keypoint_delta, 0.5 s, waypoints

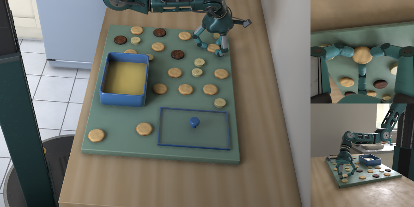R 232 905 1139, 0 100 0, -63 0 -78, 38, tips 0 -27 136, 24 14 136, -23 13 136. Base. Camera 1829, 3 72 70, 100 -4 0

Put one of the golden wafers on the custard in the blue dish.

R481485486490501485507500510t500502499i497497498m504498498 B500500500
